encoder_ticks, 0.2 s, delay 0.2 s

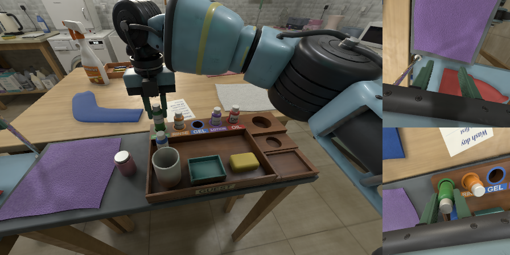R joints 139 0 -88 61 -78 99 -119, 575 32 94, 0 0 -100, 1 -100 0, 29. L joints 144 60 -81 102 106 -113 -43, 481 342 149, -1 0 -100, -100 -1 1, 49. Torso joints 280. Base. Head -9 42. Camera 234 -13 337, 73 -11 -67, -15 -99 0
3631,2047,1051,2738,1156,3174,697,29,3687,2725,1121,3205,3254,767,1556,49,280,0,0,2048,1948,2526

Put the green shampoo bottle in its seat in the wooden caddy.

3621,2050,1047,2748,1149,3164,701,26,3687,2725,1121,3205,3254,767,1556,49,280,0,0,2048,1948,2526
